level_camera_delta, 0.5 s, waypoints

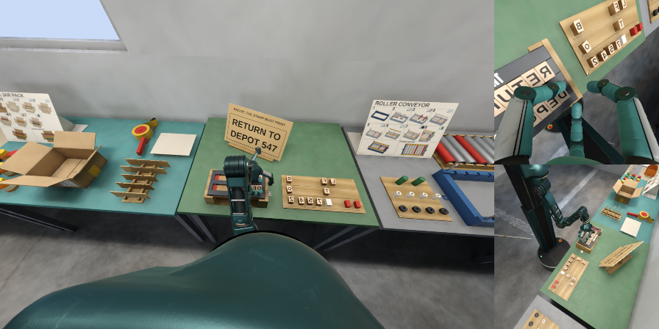R 66 599 337, 54 84 -1, 39 -25 -88, 40, tips 0 -29 152, 24 14 152, -24 14 152. Base. Camera 1554, 0 81 59, 100 0 0

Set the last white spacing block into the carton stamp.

R697536484498503499501t500500500i501501501m500500500 B500500500
